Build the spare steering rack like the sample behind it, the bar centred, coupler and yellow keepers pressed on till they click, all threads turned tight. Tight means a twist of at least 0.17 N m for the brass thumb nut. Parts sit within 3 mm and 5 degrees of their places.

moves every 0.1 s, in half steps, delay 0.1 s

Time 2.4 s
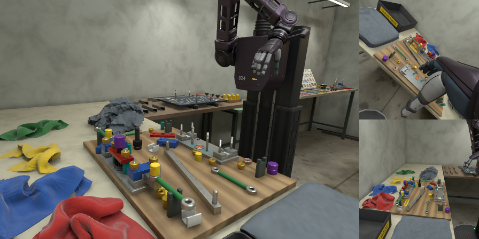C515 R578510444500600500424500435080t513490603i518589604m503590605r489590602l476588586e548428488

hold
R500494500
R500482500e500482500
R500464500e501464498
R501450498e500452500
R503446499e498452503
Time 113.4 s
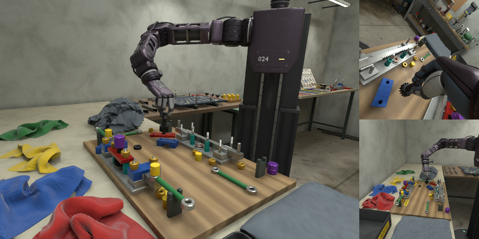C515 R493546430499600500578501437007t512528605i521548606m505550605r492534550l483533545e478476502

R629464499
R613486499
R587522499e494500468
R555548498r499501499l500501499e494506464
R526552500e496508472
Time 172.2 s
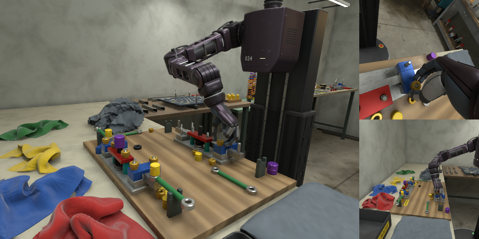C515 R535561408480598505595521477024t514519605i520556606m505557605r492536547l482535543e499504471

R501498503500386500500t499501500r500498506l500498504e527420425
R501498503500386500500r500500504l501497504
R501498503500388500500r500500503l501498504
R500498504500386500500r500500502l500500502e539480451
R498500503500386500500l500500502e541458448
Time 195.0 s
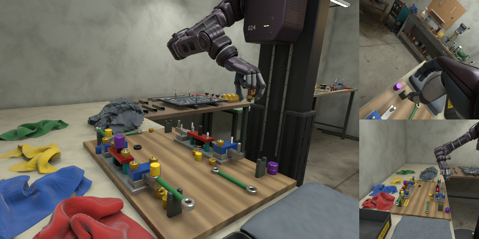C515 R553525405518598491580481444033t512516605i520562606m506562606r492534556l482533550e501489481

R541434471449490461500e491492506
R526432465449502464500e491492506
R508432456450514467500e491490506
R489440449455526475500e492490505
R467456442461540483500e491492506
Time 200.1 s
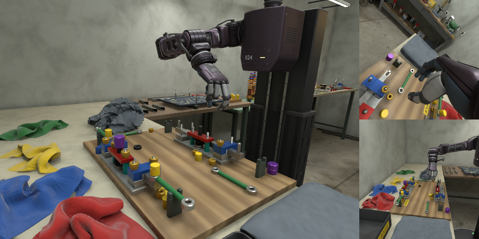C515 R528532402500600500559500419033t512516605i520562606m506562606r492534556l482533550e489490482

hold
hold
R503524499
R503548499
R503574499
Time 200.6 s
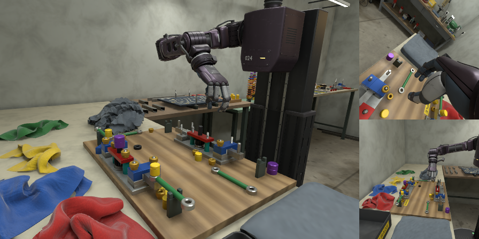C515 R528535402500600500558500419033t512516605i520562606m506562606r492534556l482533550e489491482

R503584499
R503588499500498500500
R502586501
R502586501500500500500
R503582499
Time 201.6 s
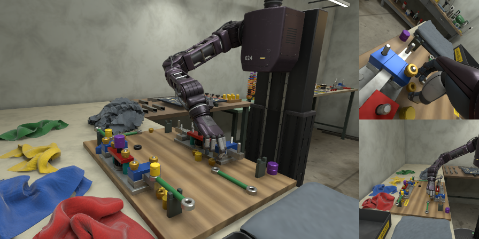C515 R528570402500600500559500419033t512516605i520562606m506562606r492534556l482533550e497510482

hold
hold
R502512497
R502526497
R502524497
hold
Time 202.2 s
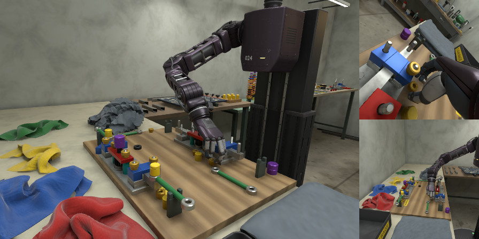C515 R527573402500600500559500419033t512516605i520562606m506562606r492534556l482533550e498512482

hold
hold
Rt500506500i500494500m500494500
hold
Rt500506500i500494500m500494500
Rt500506500i500494500m500494500
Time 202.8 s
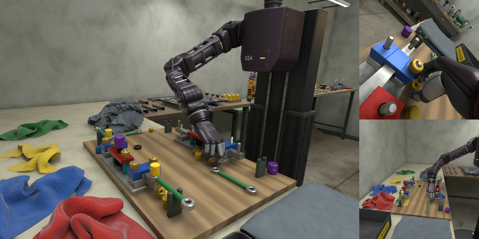C515 R527574402500600500559500419024t512521605i520557606m506557606r492534556l482533550e498512481

Rt500505500i500494500m500494500
Rt500506500i500493500m500494500
Rt501504499i500497499m500498499
Rt501510497i499496498m500496498r500500499l500500499
Rt502516494i499494497m499494496r500500497l500500498
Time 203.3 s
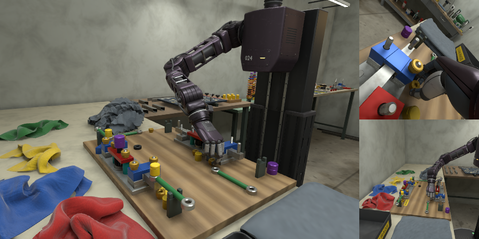C515 R527574402500600500559500419016t512523605i520552606m506552606r492534556l482533550e498512481

Rt502517494i498493497m499493496l501500498
R503484499l501500498
R503460499t501515495i498492497r500500498l501501498
R502428501500498500500r500500498l500500498
R503406502500496500500
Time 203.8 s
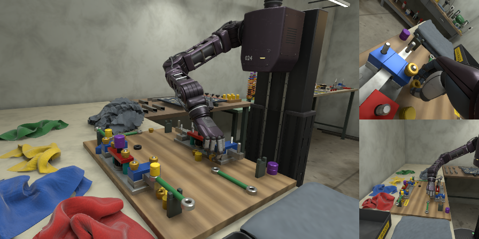C515 R527567402500600500559500419014t513526604i520553605m505552605r492534552l483534546e496509482

R514406508500476500500r500500498l500500498
R528428519502444501500
R541456530502418501500
R544472532500408500500i499492498r500500498l500501499
R546480533501406498500e514482455
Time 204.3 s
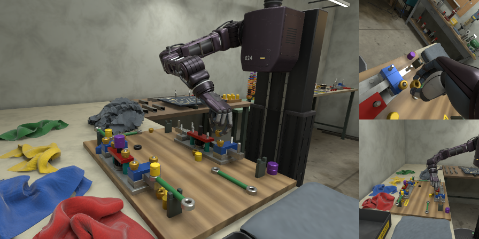C515 R533552406499600500586501448014t513526604i520553605m505552605r492534550l482534544e494502480

R546482535503404499500e512456442
R546486535502404501500e514438436
R544494532500408500500r499501499l500501499e520434433
R534512525501428498500e524448442
R521534515503458499500e522478460
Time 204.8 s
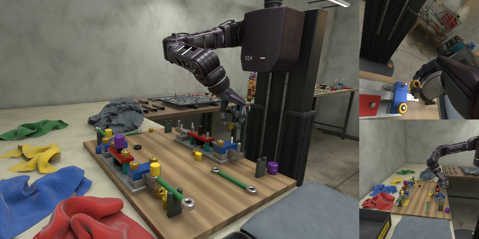C515 R543549414499600500597501524014t513526604i520553605m505552605r492535548l482535543e497491467

R507538507502484501500
R503522502t500514495i499491497r500501499
hold
R503500499500500500500
hold
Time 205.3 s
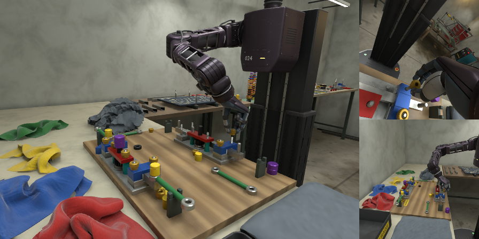C515 R544554416499600501593500536014t511525604i521552605m505552605r491536547l482535543e500489462

hold
R502504501
R502508501501500498500
R500510500t503515496m500493498
R500508500
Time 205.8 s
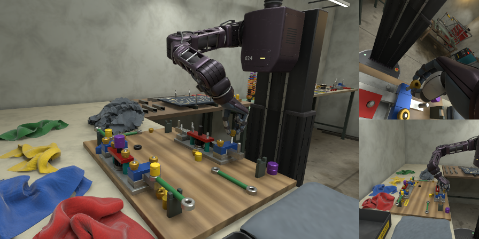C515 R544555416500600501593499536014t511525604i521552605m505552605r491536547l482535543e500490462

R502508501
R502508501
R503506499
R503504499
hold
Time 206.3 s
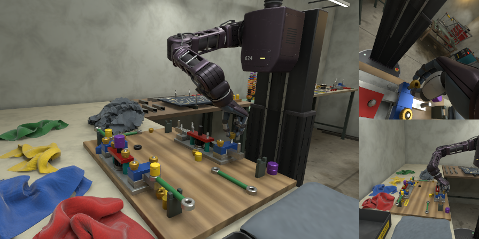C515 R544557416500600501593499536014t512525604i521552605m505552606r491536547l482535543e501492462

hold
hold
R502506501
R503512499
R503516499
R503512499500506500500
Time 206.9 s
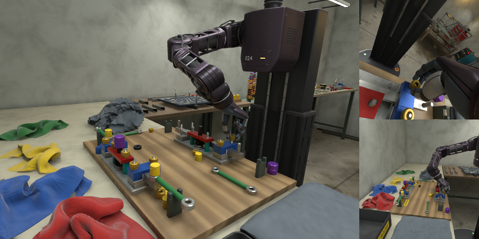C515 R544559416500600501593499536014t512525604i521552605m505552606r491536547l482535543e501493461

R502508501500538500500e481502528
R502502501500574500500e461494551
R502502501500596500500
R502502501500602500500e457474558
R500502500500592500500
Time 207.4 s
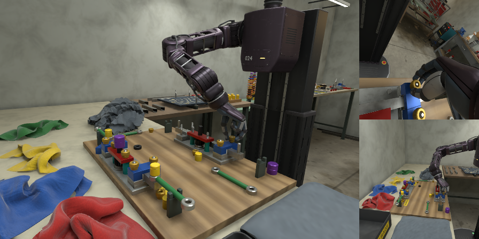C515 R544560416501600501599500487014t512525604i521551605m505552606r491536547l482535543e496493469

R500502500500580500500
R500502500500574500500
R502502501501568498500e491476511
R503502502499562497500t504515495i497492497m500493497
R503502502498562499500
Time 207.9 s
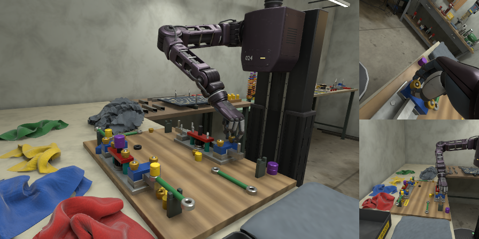C515 R544560416501600501571500430014t511525604i521551605m505552606r491536547l482535543e491483475

R503502502500574500500
R503502499500590500500
R503502499500602500500e531610533
R502500501499604502500
R503500499499590502500
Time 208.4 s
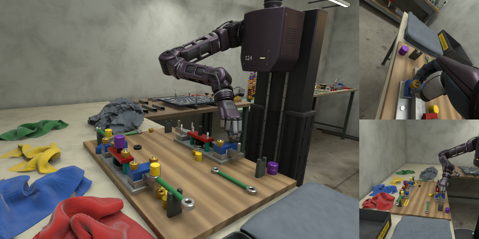C515 R544560416502600499509499400014t512526604i519552605m505552605r491536547l482535543e492504486

R503500499500572500500e530532469
R508500498500556500500e503446422
R508500498500552500500e499362368
R507502500502558501500e530308328
R502502501503568502500e576322333
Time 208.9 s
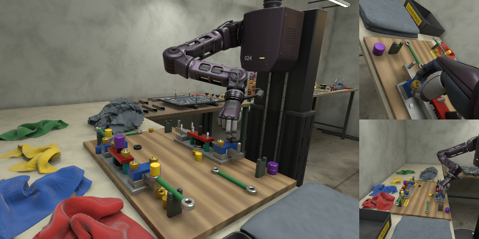C515 R545560416502600497454499411014t511526604i519552605m505553606r491536547l482535543e497502473

R502500501503570502500e593368372
R501500503501548503500e567432429
hold
hold
R502500501
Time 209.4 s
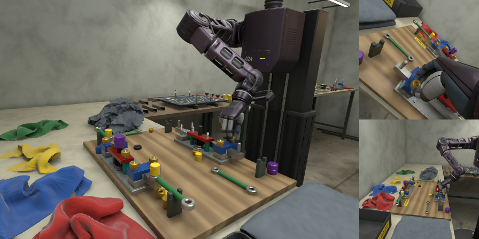C515 R544560416501600497425499434014t512526604i519553605m505553605r491536547l482535543e511475448

Rt503513496i499491498
R503500499502498501500t501507498i500496499m500496498
R503502499500492500500t499500500i500501500m500501500e494506506
R503502499503464499500t500498500i500502500m500503500e466510529
R501500498507424497500t500496500i499504500m500504500e436518562
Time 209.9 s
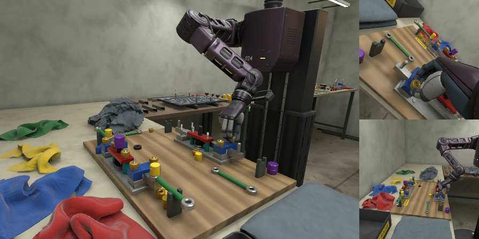C515 R545560416500600498428499431016t512525604i520554605m505554605r491536547l482535543e511475448

R501498498508396498500m500503500e419520586
R498498499507384500500e420518596
R500498500506382499500i500501500m500502500r500500502l500499503e440508583
R502498497506380499500i501501500r500499503l500499502e465480549
R505498496504380500500r500498506l501498505
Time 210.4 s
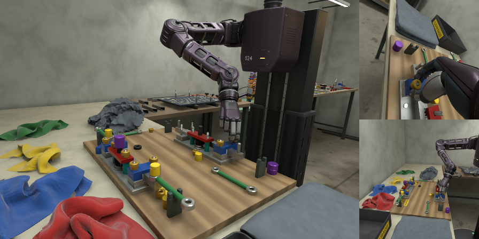C515 R545561416499600506518507402024t512521604i519557605m505558606r491535549l482535545e494478467

R507498497503380502500r500499504l500499502
R504498498503404502500r500500503l501498503
R499496497503440502500t500499500r500500502l500499502
R501498498502468501500
R502498501501476503500r500500502l500500501e524484480
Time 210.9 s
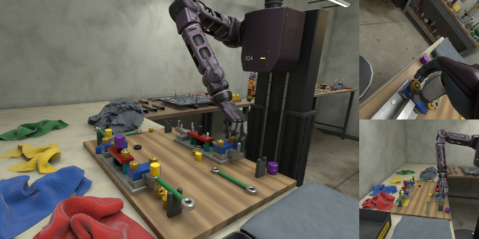C515 R545560416493600506575509434025t512521604i520558605m505558606r492534553l482532548e504460456

R502498501500476500500l500500501
R500500500502476501500r500500501e506500494
R500500500501478503500e501504498
R502500501501478503500
R502500501501478503500
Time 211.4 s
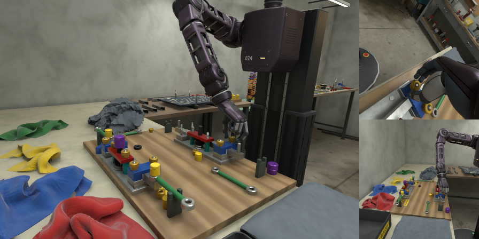C515 R545560416491599505586510450025t512520604i520558605m505558606r492534555l482532550e508459453

R503500499502476501500e502506497
R504500500501460503500e499514497
R506498501501426503500e494532499
R505500503501398506500e495546497
R501500503499386509500e496562495
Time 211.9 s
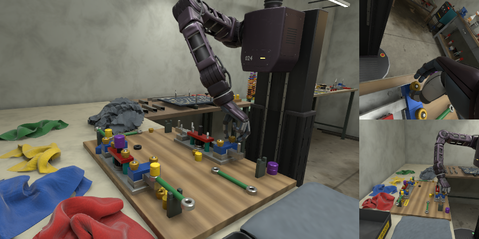C515 R545560416488599501599512489026t512520604i520558605m505558606r492534555l482532550e508462452

R501500503498384508500t500501500e498570496
R498500503496384507500
R498500503496384507500
R500500504494382506500
R501500503495404504500
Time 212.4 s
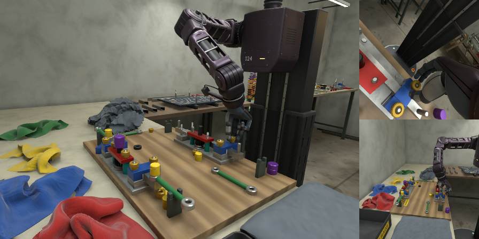C515 R545560416489598485562519576025t513520604i520558605m505558606r492534555l482532550e510474449

R502500501498446503500
hold
hold
R500498500500500500500
R502498501
Rt500504500i500495500m500495500
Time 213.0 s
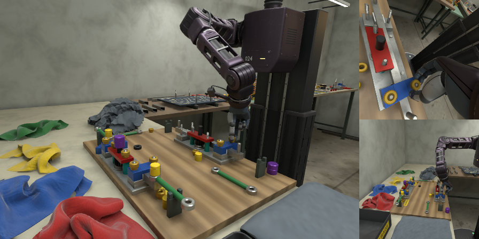C515 R545560416493598480533521592025t513521604i520558605m505558606r492534555l482532550e514473446

R502500501500504500500
R502500501500506500500t500504500i500494500m500494500e492508505
R502500501500510500500t500499500i500494500m500494500e490512508
R502500501500520500500i500499500m500494500
R503500499499554502500t500502499i500498499m500499499e464538532
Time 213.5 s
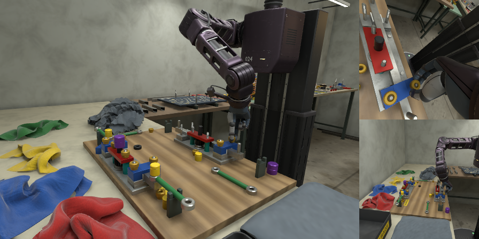C515 R545560416493598481536521591018t512522605i520553606m505552606r492534555l482532550e513474446

R505500496499588502500t501510498i499496498m500497498e447566552
R502502497500612500500t502513497i499493498m500496497r500500498l501501498e440568567
R499502497500616500500
R499500497500620500500t503512497i499493498m500495498r500500498
R499500497500618500500t504513497i498492498r500500498l501500498e463492545
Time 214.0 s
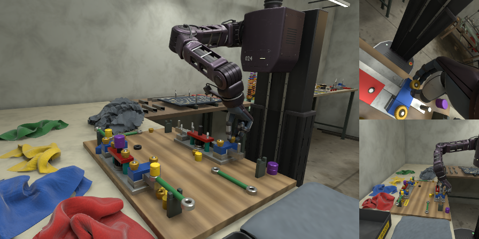C515 R545560416481598490587521545015t511524604i520552606m505551605r492534554l482533548e503485457

R499500497498620499500t505514496i498491497m499494497r500500498
R498500499498614499500t505514496m499493497r500500498l500500498
R500500500498588499500r500500498l500500498
R502500501500552500500m500494498r500500498e491492511
R502500501500530500500
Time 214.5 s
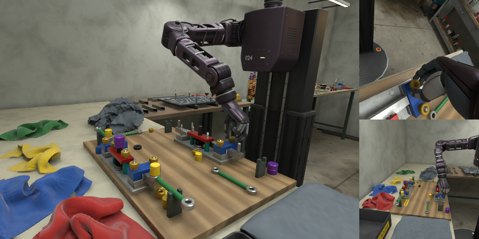C515 R544560415482598509586520453014t511524604i520552606m505550605r492534550l482533545e495480465

R502500504500526500500m500495498r500501498l500501498e489526522
R512500500500522500500e491574537
R510500499500522500500e503650568
R503500502500526500500e522672575
R498500503501528503500t506517495i499495498m500498499r500501499l500501499e541652563
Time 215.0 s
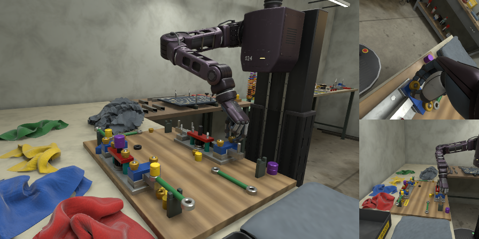C515 R545560415484598513576520438015t510522604i520550605m505549604r492535548l482534543e494494473

R501500503501526503500t506517495i499493498m500497499e553620544
R501500503502520501500t506515495e543582529
Rt505515496i498491497m500495498
hold
hold
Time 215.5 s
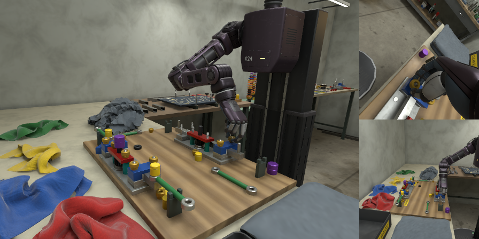C515 R544560415487598516562520424014t512525604i520553606m505551605r492536547l482535542e503520483

R503500502499494502500t503509498i499493498m500497499
R505500503499482502500t501502500i500498500m500499500e489482491
R507500504502450501500t500499500i500502500m500502500e472446473
R507500504502416501500t500497500i500504500m500504500e469424455
R506500506502394501500t500496500i500504500m500504500e480422445
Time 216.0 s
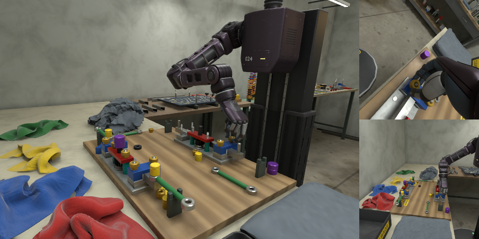C515 R544560416485598514571520433017t512524605i520554606m504552605r492536547l482535542e501516481

R506500506500390500500i500503500m500503500e494428440
R504498505500390500500t500499500e505430435
R502498504500390500500i500502500m500502500e512428430
R501500503500392500500i500501500r500499504l500500502e522424426
R499500502500390500500i500500499m501502500r500499503l500499503e532422426
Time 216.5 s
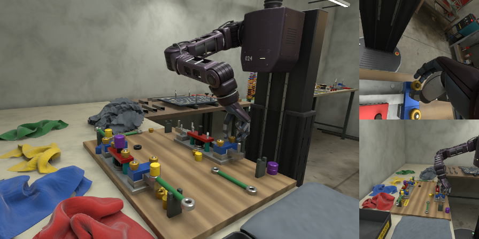C515 R545560416479598496597521516024t512520604i520559606m504556605r492536547l482535542e499498467

R499498502500390500500l501498505e536466445
R501498503502392501500t501500500r500498503l500499503
R501500503500392500500r500498503l501498503e538486457
R499500502500396500500l500499502e537460455
R499500502500432500500r500500502l501499502
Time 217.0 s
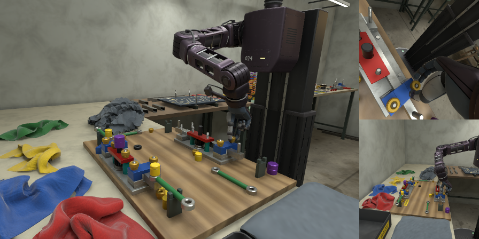C515 R545560416490598481546521587025t513521604i520559605m505558605r492533552l482533547e507488453

R500498500
Rl500500501
R500500500499500502500r500501501
hold
hold
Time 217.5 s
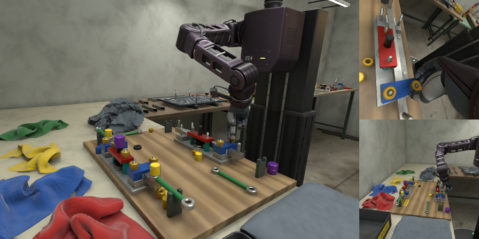C515 R544560416496598479518521596025t513521604i520559605m505558605r492533554l482532549e510484450

R502498501500502500500t500505500i500496500m500495500
R502498501500506500500
R502500501500512500500t500505500i500496500m500495500
R503500499500524500500t500499500i500496500m500495500
R504500500500560500500i500496500m499500500e479536527
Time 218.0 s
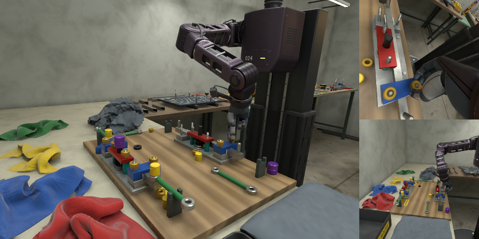C515 R544560416495598479521521595019t513523605i520555605m505554605r492534555l482532550e510484450

R506500499500598500500i500496500
R503502499500620500500t500505499i499500500m500498499e459536552
R504500498498624499500t501511498i499498499m500495499r500500499l500501499
R505500496498626499500t501515496i499495498m500492497r500500497l501501498
R505500496500626500500t502516496i499494498m500491497
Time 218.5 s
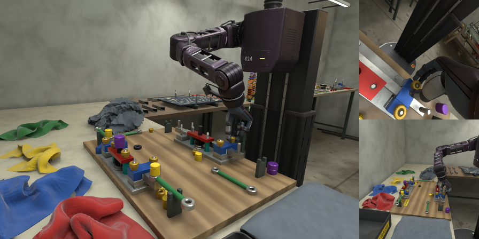C515 R545561416482598489582521552017t512523605i520552605m505553605r492534555l482532549e502491459

R503500495500628500500t502516495i499494498l501500498
R503498495500624500500i499494498r500500498l500500498
R502498497499596497500r500500498
R504498498499566497500m499491496r499500498l500500498e488508523
R504500498500548500500t502513497i499495499m499492497r499500498e494528525
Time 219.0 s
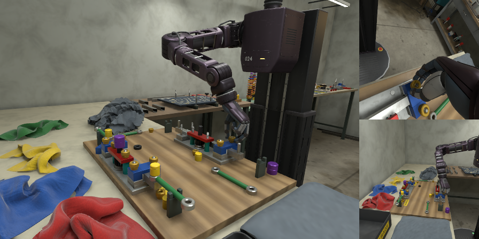C515 R545560416481598509589521459015t512525604i520552605m505552606r492534551l482533546e495490469

R507498497500542500500t502510497i499496499m500493497r500500498l500501498e507588542
R508498495500542500500t502512496r500501498e539658563
R501500498500540500500t502514496e564672565
R499500502502526501500t502517495r500501499l500501499e551608539
Rt502518495i499496499m499494498r500501499
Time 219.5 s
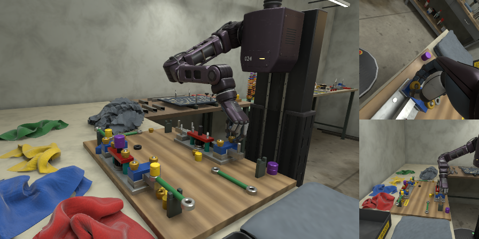C515 R545560415486598514567520429015t512523605i520550605m506551605r492535548l482534544e500514481

Rm499492497l500501499
hold
Rt502512497i500496499m500494498r500501499
R503500499502498501500t501505499i500498499m500497499
R503500499502492501500t500499500i500501500m500501500r500499500e493488496
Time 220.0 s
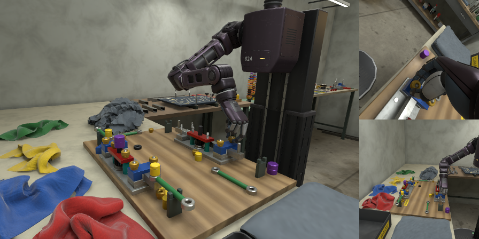C515 R545560416486598515564521426015t512524605i520551605m505552605r492536547l482535543e503519482

R503500502500462500500t500498500i500503500m500503500r500499501e481462481
R503500502500424500500t500496500i500505500m500505500e474438465
R502500504500396500500e479424447
R503500502500388500500t500498500m500503500l500499501e489422437
R501500503500388500500m500502500r500500503l500498502e501424433
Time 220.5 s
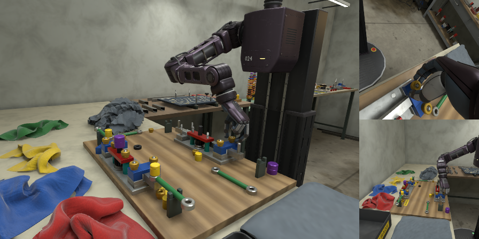C515 R545561416480598507593521469024t512520605i520556605m505557605r492535548l482535543e498505473

R501500503500388500500t500501500i500501501r500499503l501497503e513424428
R501498503500388500500r500498504l501499504e523426427
R501498503500386500500i500501500r500499504e532430428
R501498503500386500500l500500502e536468445
R500500504500386500500r500501503
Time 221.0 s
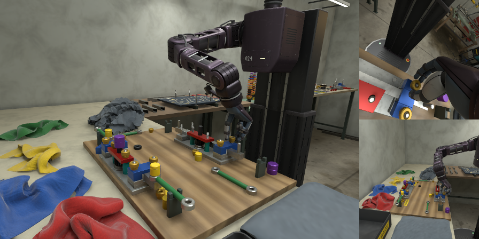C515 R545561416482598489584521550025t512520605i520557606m505558605r492533552l482533547e502491459

R501500503500388500500r500500502l500500501e539478456
R499500502502390501500l500500501e542450451
R498498499502418501500l500500502
R500500500502460501500
R500500500500488500500
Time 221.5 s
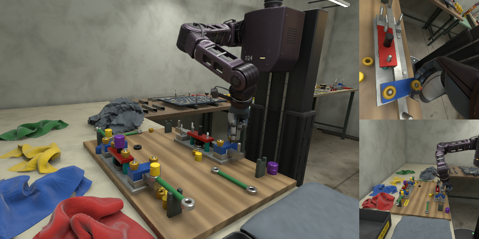C515 R545561416497598480513521597025t512520605i520558605m505558605r492533555l482533549e511484449

hold
hold
R502498501500504500500t500506500i500496500m500495500
R503498502500506500500
R502500501500512500500t500506500i500495500m500495500
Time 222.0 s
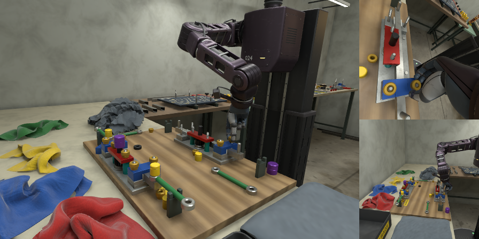C515 R544561416498598480508520598023t512521605i520557605m505557605r492533555l482533550e511483448

R503500499500522500500t500501499i500495500m500494500
R504500500500556500500i500495500m500494500e478526524
R504500500498590499500t501507499i500499500m500498499e466548540
R503500499500610500500t502514497i499497499m500497498r500501498l500500499e460554553
R502500497500616500500t503520495i498495498m500495497r500500497l501500498
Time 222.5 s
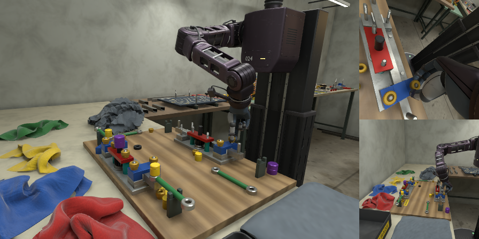C515 R545561416491598481542521588017t512522605i520552606m505551606r492533555l482533550e508488452

R504500498500616500500t503518494i498493497m500493496
R504500498500616500500t503518494i499492497m500491496r500500498l501501498
R501500498500616500500r500500498l501500498
R501500498500616500500t504517495r500500498l500500498e467506550
R501500498498616499500r500500498l500500498
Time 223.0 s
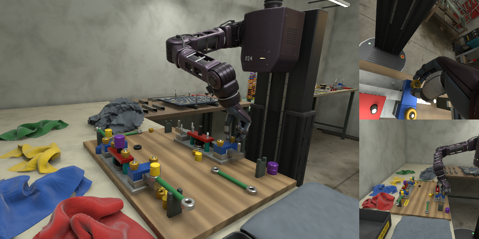C515 R545561416479598497597521514014t511525605i520552605m506552605r492534552l483533547e499493464

R501500498498610499500
R501498498498584499500r500500498l500500498
R503498499500556500500
R508498498500536500500e509574536
R506498499500532500500t504517495r499501499l500501499e534640559
